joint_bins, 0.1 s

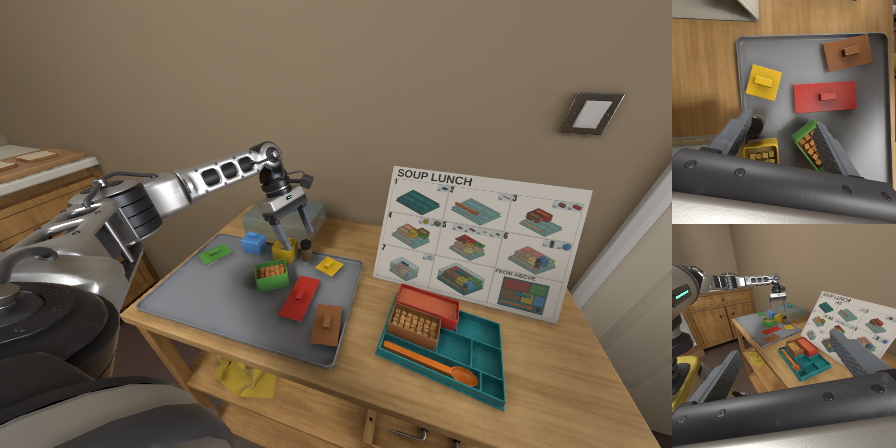R joints -4 46 44 123 -47 87 -52, 302 -267 1147, 26 95 -15, 95 -23 21, 110. L joints 61 68 -58 70 -79 89 -87, 461 438 918, 3 -38 -93, -100 -7 0, 76. Torso joints 411. Base. Head 37 34. Camera 111 53 1303, 66 50 -56, 60 -80 0

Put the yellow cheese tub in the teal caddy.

128 128 128 128 128 128 128 255 128 127 129 110 129 127 124 177 128 128 128 128 128 128
